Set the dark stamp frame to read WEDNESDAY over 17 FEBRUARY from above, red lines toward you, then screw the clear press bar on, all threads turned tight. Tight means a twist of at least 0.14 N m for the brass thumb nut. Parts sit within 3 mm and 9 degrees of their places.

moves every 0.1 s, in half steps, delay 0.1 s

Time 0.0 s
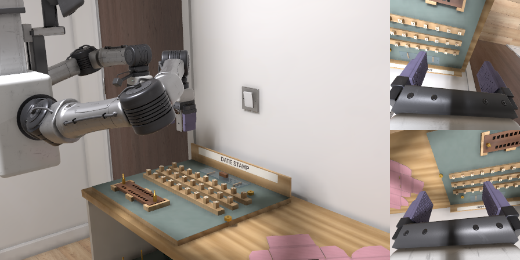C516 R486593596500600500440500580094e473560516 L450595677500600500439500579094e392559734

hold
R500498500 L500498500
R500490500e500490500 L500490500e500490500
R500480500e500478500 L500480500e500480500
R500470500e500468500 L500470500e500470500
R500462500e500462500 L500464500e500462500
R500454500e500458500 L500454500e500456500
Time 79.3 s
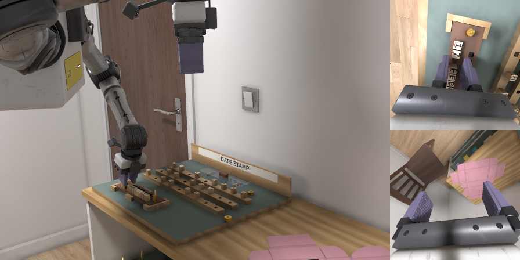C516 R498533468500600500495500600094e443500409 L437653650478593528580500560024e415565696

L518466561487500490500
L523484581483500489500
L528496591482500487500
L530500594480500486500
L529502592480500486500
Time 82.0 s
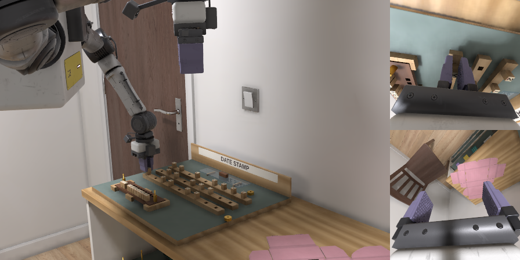C516 R498533468500600500495500600094e443500409 L449657690499600500580501560013e410541705

L515456438
L519478411
L523496393
L525502388
L526500390e527562482
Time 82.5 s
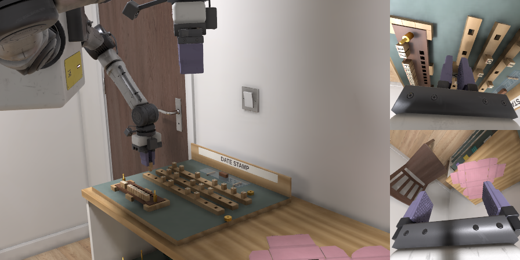C516 R498533468500600500495500600094e443500409 L453648671499600500580501560013e411541705

L525500391
L523504393499500499500
L516508397
L508516417
L495528449
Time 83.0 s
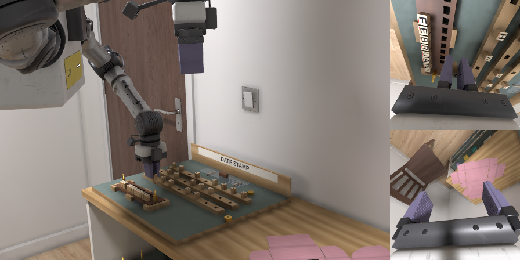C516 R498533468500600500495500600094e443500409 L459648643500600500580500560013e418559698

L486530477
L489518491
L497508497
hold
hold
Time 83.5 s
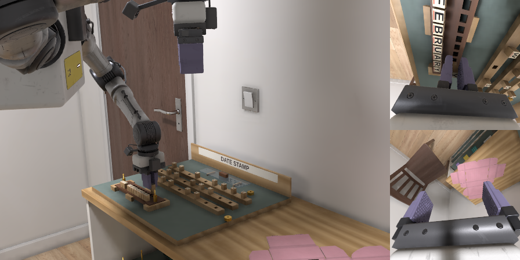C516 R498533468500600500495500600094e443500409 L458654635500600500580500560013e419567694

hold
L501504501
L500510503
L499510501
L500510500
L500512500
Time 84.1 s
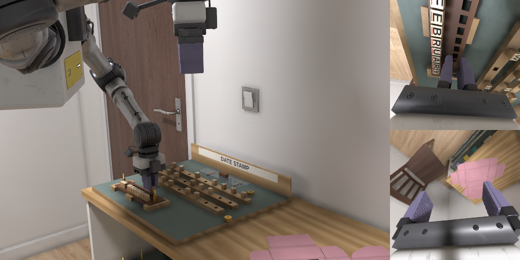C516 R498533468500600500495500600094e443500409 L458655635500600500580500560013e419567694

L500514500
L500514500
L500514500
hold
hold
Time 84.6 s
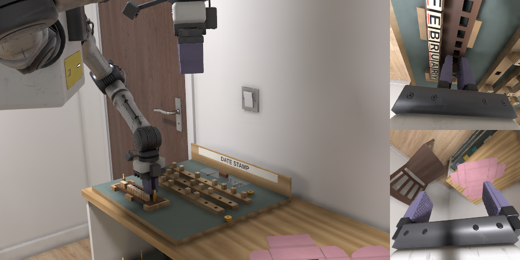C516 R498533468500600500495500600094e443500409 L458659635500600500580500560013e419569693

L500500500
hold
L500500500500500500511
hold
hold
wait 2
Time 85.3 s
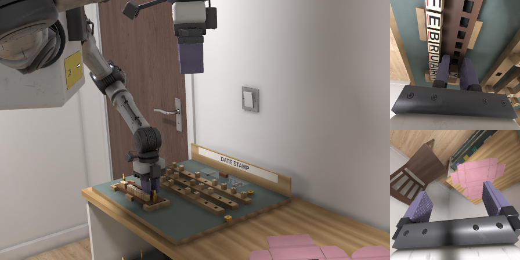C516 R498533468500600500495500600094e443500409 L458659635500600500580500560024e419570693

hold
L500498500
L503482500
L507464501
L532462507
L559470512
L585484515
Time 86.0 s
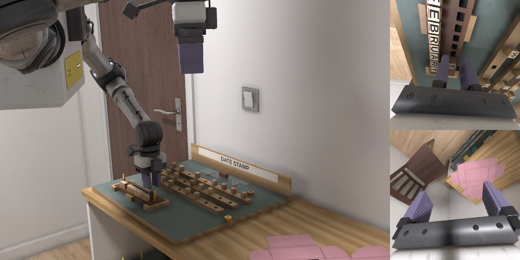C516 R498533468500600500495500600094e443500409 L461653636500600500580500560024e420567694

L596494518
L602500521
L603500519
L603500519
L602500521
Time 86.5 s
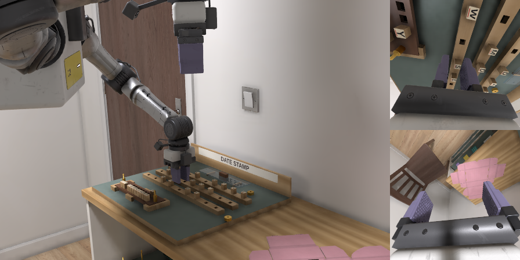C516 R498533468500600500495500600094e443500409 L486651641500600499580501560024e431570690

L602500521501500499500
L599502521e561508468
L586512516
L569522513
L537534506
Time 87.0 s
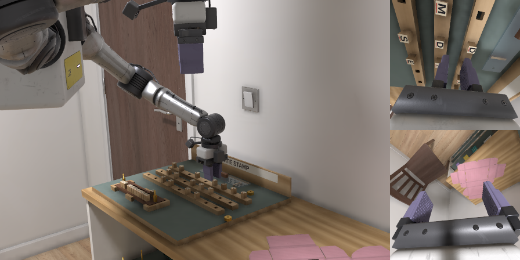C516 R498533468500600500495500600094e443500409 L512652646500600500580500560024e447573681

L514538503
L500530503
L499514501
L500504500
hold
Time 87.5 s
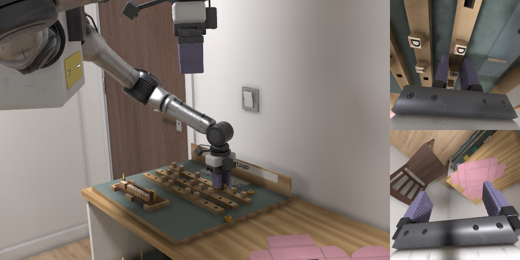C516 R498533468500600500495500600094e443500409 L517660647500600500580500560024e451577676

hold
hold
L499500501500500500476
hold
hold
hold
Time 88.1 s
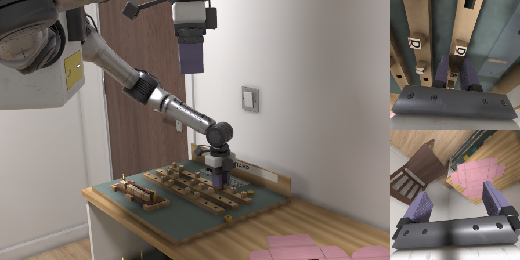C516 R498533468500600500495500600094e443500409 L517660647500600500580500560024e450577676

hold
hold
L500496500
L500478500
L497460500
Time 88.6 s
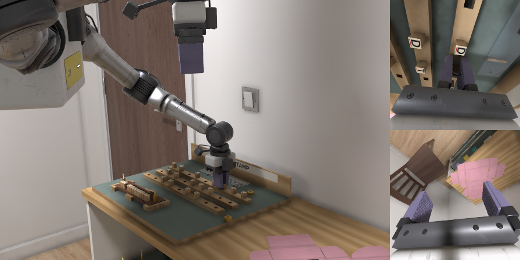C516 R498533468500600500495500600094e443500409 L517659647500600500580500560013e450577676

L483446497
L462446495
L432464494
L408486492
L395500488
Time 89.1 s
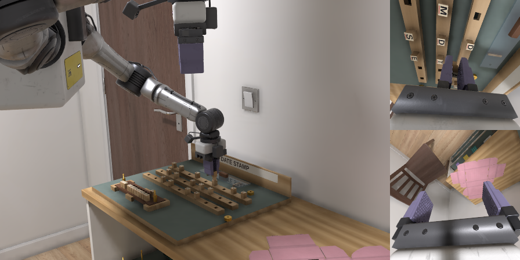C516 R498533468500600500495500600094e443500409 L507647646501600500580499560013e444571684

L395502488
L395500488
L394500489
L394502489
L395502491
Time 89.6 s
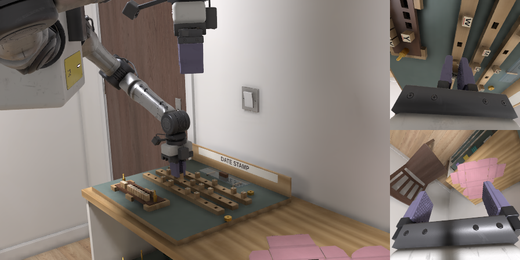C516 R498533468500600500495500600094e443500409 L478647643500600500580500560013e428565694

L401506491
L410512491
L438522485e484500501
L468530481
L492524486
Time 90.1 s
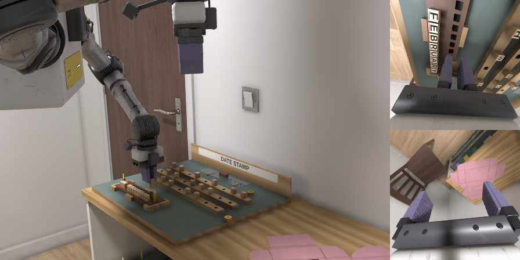C516 R498533468500600500495500600094e443500409 L456651640500600500580500560013e417561698

L496514493
hold
hold
hold
L500506500
L501510501
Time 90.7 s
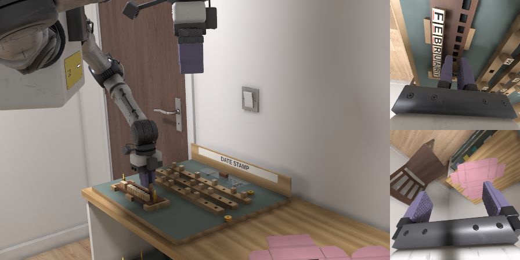C516 R498533468500600500495500600094e443500409 L456654638500600500580500560013e418564696

L500512500
L500510500
L500512500
L500514500
L500516500
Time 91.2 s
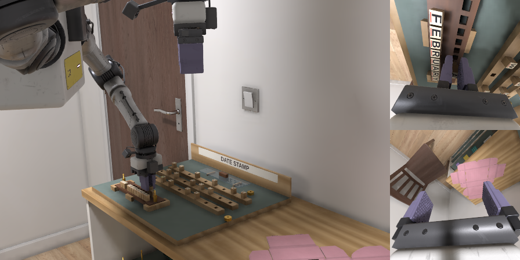C516 R498533468500600500495500600094e443500409 L456657638500600500580500560013e418565695

L500514500
L500508500
hold
hold
L500500500500500500511
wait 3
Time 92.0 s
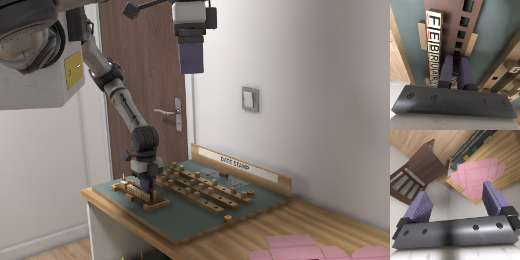C516 R498533468500600500495500600094e443500409 L456659638500600500580500560013e418567694

hold
hold
L500490500
L503470500
L524460507
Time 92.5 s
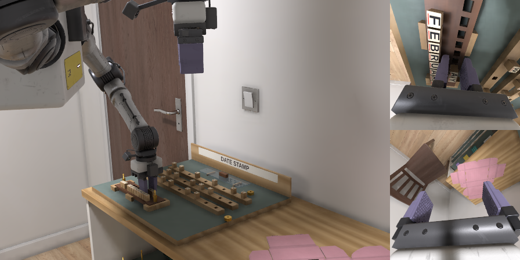C516 R498533468500600500495500600094e443500409 L456658638500600500580500560024e418567695

L556466515
L586478519
L603490522
L609498525
L612500525
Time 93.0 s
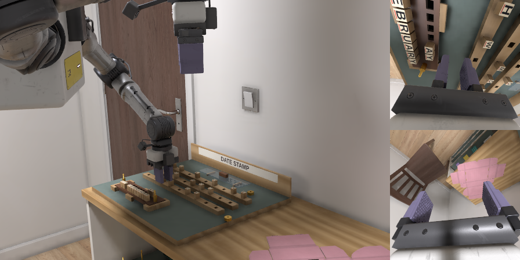C516 R498533468500600500495500600094e443500409 L472651642500600500580500560024e424565695

L604506523
L590516521
L564528516
L532538507
L508536503
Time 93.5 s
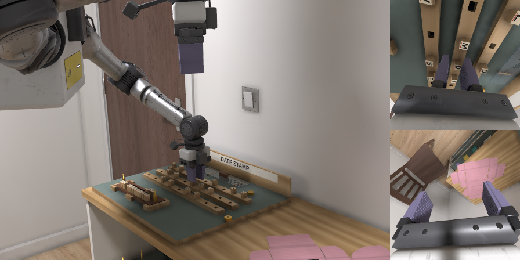C516 R498533468500600500495500600094e443500409 L497655648500600500580500560024e437571688

L500522500
L499508501
L500502500
hold
hold
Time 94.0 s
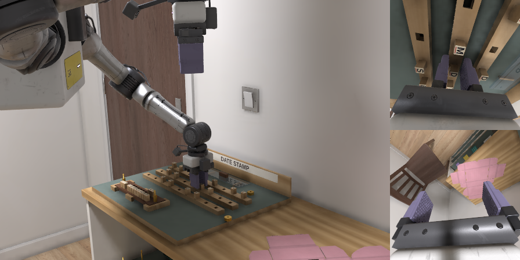C516 R498533468500600500495500600094e443500409 L498660648500600500580500560024e438573685

hold
L500500500501500501476
hold
L500500500500500500500
hold
hold
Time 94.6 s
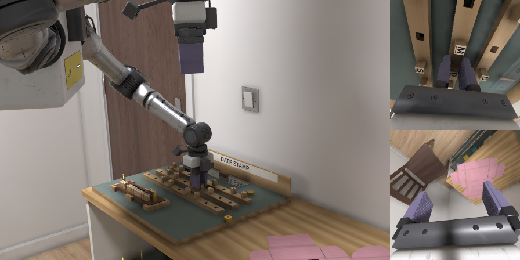C516 R498533468500600500495500600094e443500409 L498660648500600500580500560014e438573685

hold
L500490500
L500474500
L494456500
L482444498
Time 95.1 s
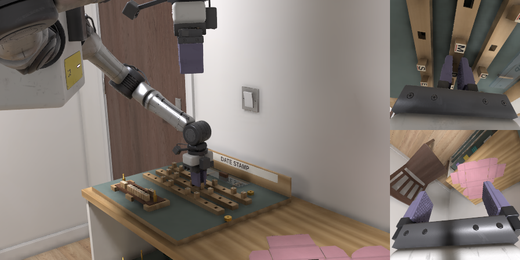C516 R498533468500600500495500600094e443500409 L498657648500600500580500560013e438572686

L458452497
L432472494
L411490492
L404498491
L404500491
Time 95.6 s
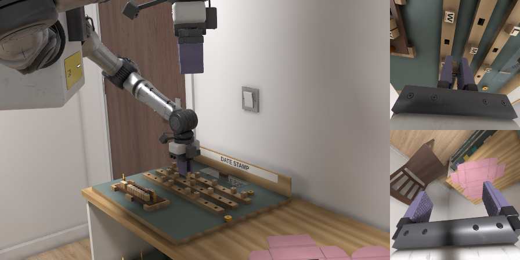C516 R498533468500600500495500600094e443500409 L485647647500600501580500560013e429565694

L402502489
L405504489
L411508492
L431516490e479490507
L456528484
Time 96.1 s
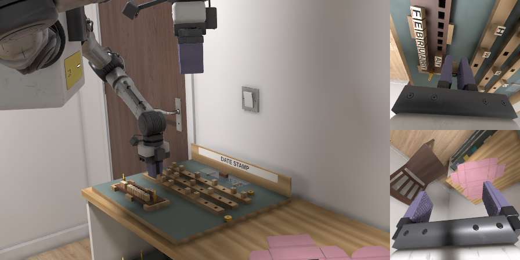C516 R498533468500600500495500600094e443500409 L459648645500600500580500560013e417558699

L482528481
L492520489
hold
hold
L501500501
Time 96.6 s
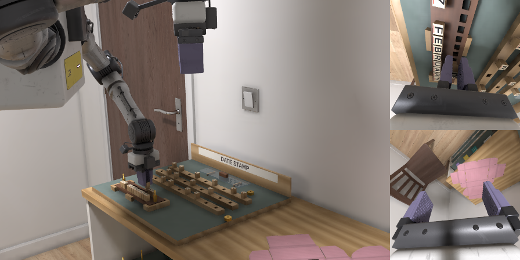C516 R498533468500600500495500600094e443500409 L453654642500600500580500560013e416561698

hold
hold
L501506499
L501510499
L500512500
L500510500
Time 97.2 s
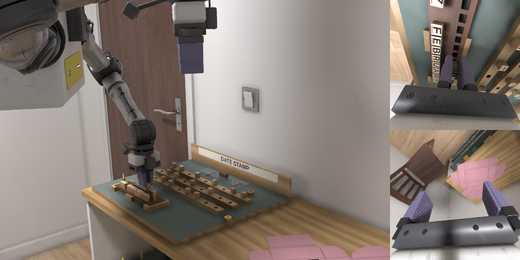C516 R498533468500600500495500600094e443500409 L453655642500600500580500560013e416562697

L499512499
L500514500
L500516500
L500514500
L500508500
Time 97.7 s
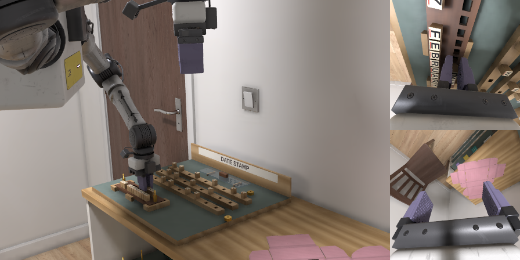C516 R498533468500600500495500600094e443500409 L453658642500600500580500560013e416564696

hold
hold
L500502500500500500511
hold
hold
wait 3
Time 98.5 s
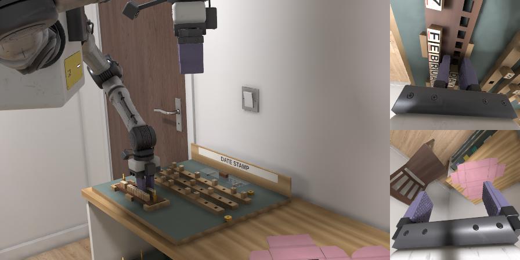C516 R498533468500600500495500600094e443500409 L453659642500600500580500560024e416565696

L501490499
L503474500
L516464502
L538464499
L564474496
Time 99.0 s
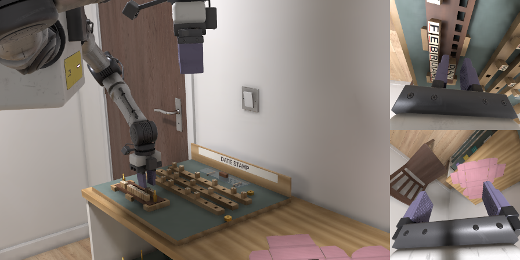C516 R498533468500600500495500600094e443500409 L455654642500600500580500560024e417562697

L583488494
L593498495
L596500492
L586508494
L571520495
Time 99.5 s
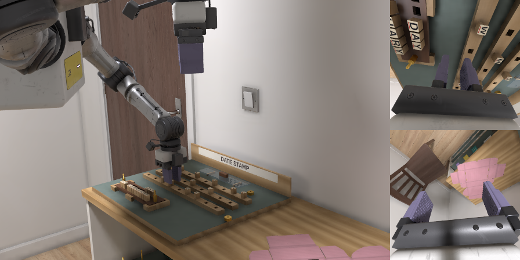C516 R498533468500600500495500600094e443500409 L479652640499600500580500560024e427567693

L547530496
L521536499
L504532501
L499518501
L500506500
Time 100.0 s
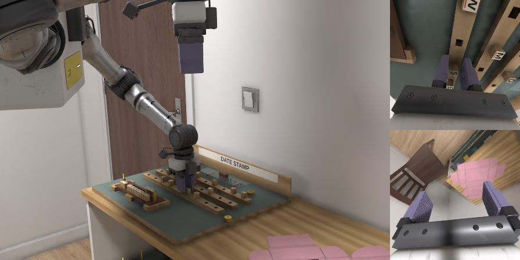C516 R498533468500600500495500600094e443500409 L487659640499600500580500560024e433574687

L500502500
hold
hold
hold
L500500500500500500476
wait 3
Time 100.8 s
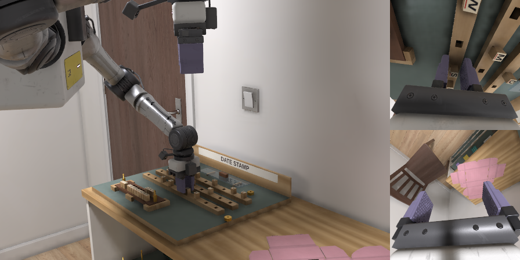C516 R498533468500600500495500600094e443500409 L487660640500600500580500560022e433574686

hold
hold
L500490500
L500472500
L493454501
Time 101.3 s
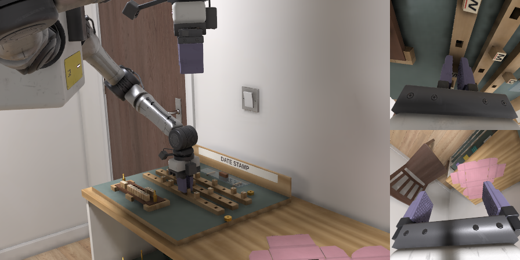C516 R498533468500600500495500600094e443500409 L487659639500600500580500560013e433574687

L479444507
L455452511
L428474518
L408492520
L401500522
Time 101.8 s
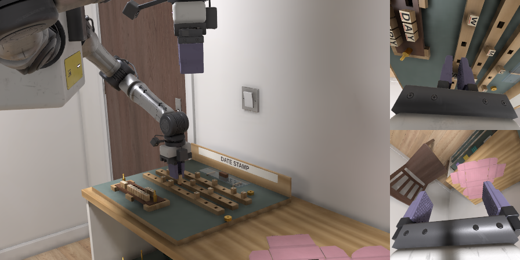C516 R498533468500600500495500600094e443500409 L478648642500600500580500560013e427565694

L404504522
L409508522
L428516509
L456528493e493504499
L482528484
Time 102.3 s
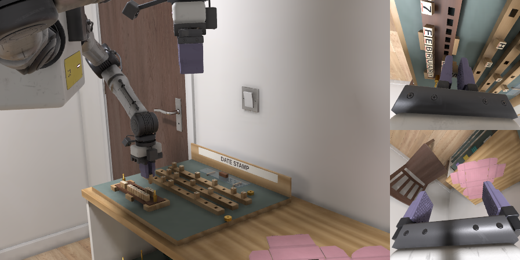C516 R498533468500600500495500600094e443500409 L453649647500600500580500560013e414556700

L494518491
L497508497
hold
hold
hold
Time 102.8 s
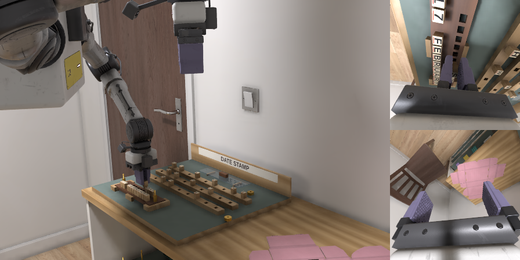C516 R498533468500600500495500600094e443500409 L451654645500600500580500560013e415558699

L500506500
L500510500
L500512500
L500510500
L500512500
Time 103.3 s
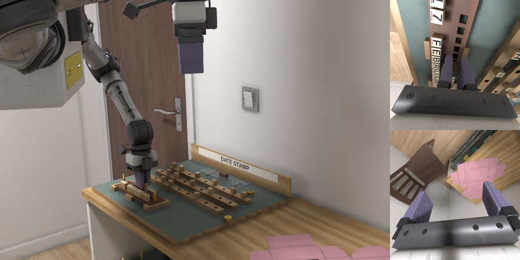C516 R498533468500600500495500600094e443500409 L451656645500600500580500560013e415559699

L500514500
L500516500
L500514500
hold
L500502500
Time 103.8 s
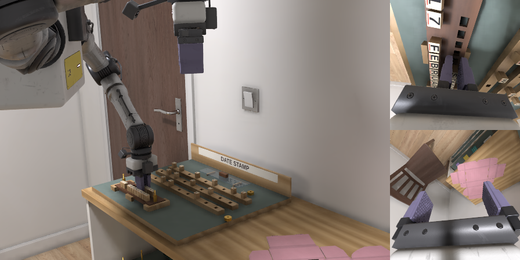C516 R498533468500600500495500600094e443500409 L451659645500600500580500560013e415562697

hold
hold
L500502500500500500511
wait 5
L500490500
L501472499
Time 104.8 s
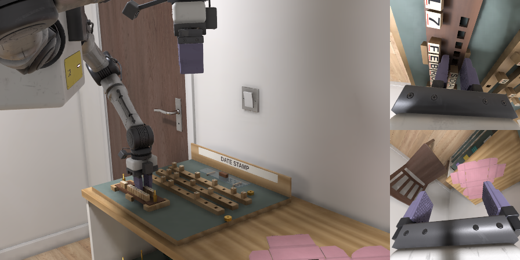C516 R498533468500600500495500600094e443500409 L451659645500600500580500560024e415562697

L516462496
L538466488
L564476476
L584488468
L594496467
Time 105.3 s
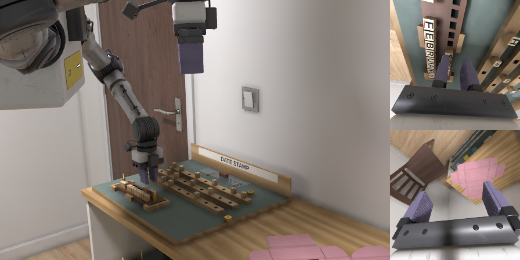C516 R498533468500600500495500600094e443500409 L458652642500600500580500560024e418561697

L595500468
L594500467
L594502467
L585508470
L569520477
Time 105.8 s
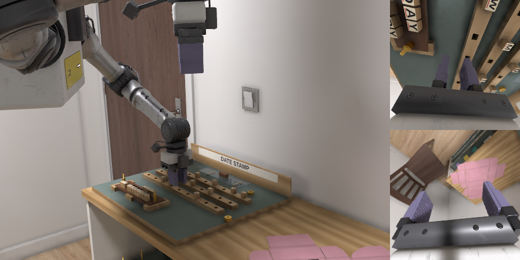C516 R498533468500600500495500600094e443500409 L484652633499600500580500560024e433572688

L547530485
L521536493
L504530499
L499518499
L500508500
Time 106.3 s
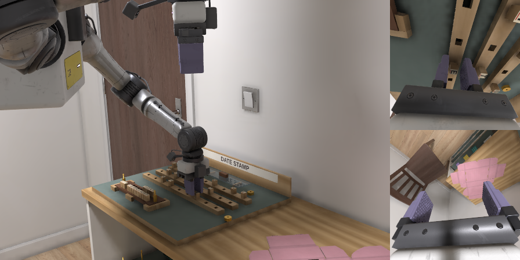C516 R498533468500600500495500600094e443500409 L494659630499600500580501560024e440579680

hold
hold
hold
L500500500500500500476
hold
hold
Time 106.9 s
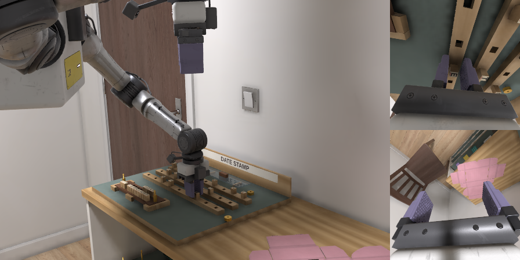C516 R498533468500600500495500600094e443500409 L494660630500600500580500560024e440579680

hold
hold
hold
L500490500
L500470500
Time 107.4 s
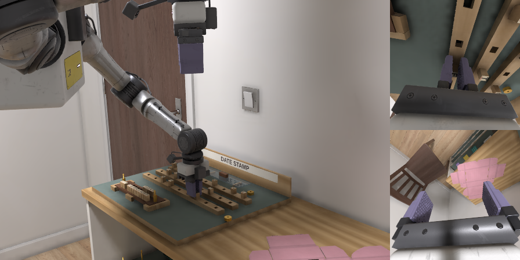C516 R498533468500600500495500600094e443500409 L494660629500600500580500560013e440579680

L491452506
L476442513
L453452524
L428476535
L409494545
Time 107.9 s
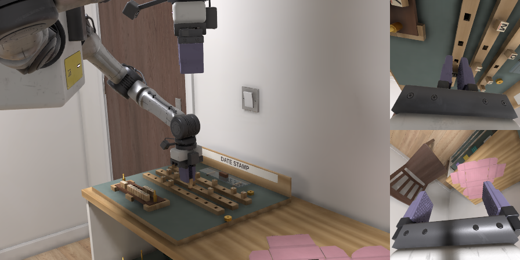C516 R498533468500600500495500600094e443500409 L487648633500600500580500560013e436573686

L403500547e440446548
L406502547
L405502546
L406504545
L412506542
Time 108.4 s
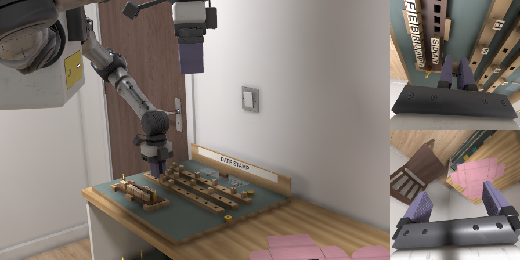C516 R498533468500600500495500600094e443500409 L462648646500600500580500560013e420559698

L431516523
L456528498
L480530486
L493520490
L499508499
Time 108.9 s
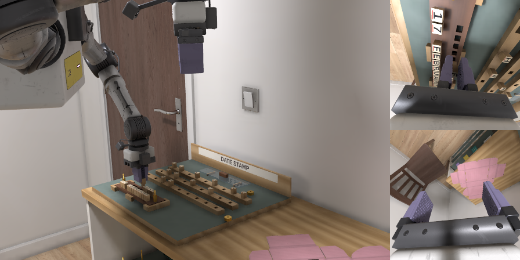C516 R498533468500600500495500600094e443500409 L448653648500600500580500560013e413555701

L500502500
hold
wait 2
L501504499
L501510499
L500510500
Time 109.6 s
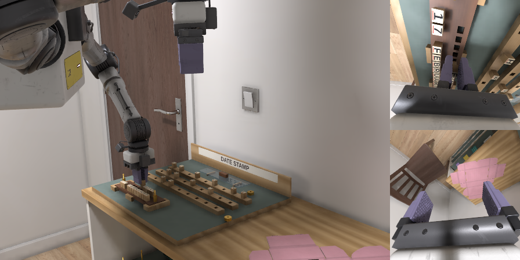C516 R498533468500600500495500600094e443500409 L448654648500600500580500560013e413556700

L500510500
L500512500
L500514500
L500516500
L500514500
